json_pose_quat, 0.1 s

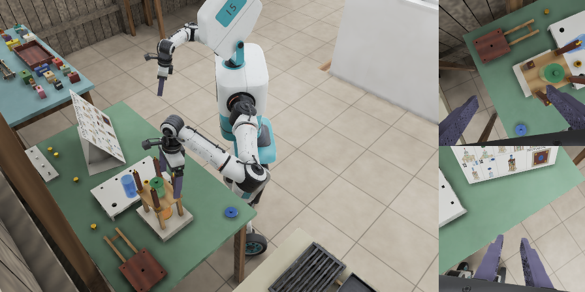R 435 -193 1028, 26 0 -97, 0 -100 0, 32. L 333 470 1108, 16 7 -99, 42 -91 0, 128. Base. Camera 150 1280 2112, 0 -70 -72, -100 3 -3
{"right": {"position": [0.435, -0.193, 1.028], "rotation": [0.001, 0.992, -0.002, 0.130], "gripper": 0.032}, "left": {"position": [0.333, 0.470, 1.108], "rotation": [0.018, -0.973, -0.215, -0.084], "gripper": 0.128}, "base": [0.000, 0.000, 0.000]}

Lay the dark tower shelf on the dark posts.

{"right": {"position": [0.435, -0.194, 1.028]}, "left": {"position": [0.333, 0.469, 1.108], "rotation": [0.019, -0.973, -0.215, -0.084]}, "base": [0.001, 0.000, -0.114]}
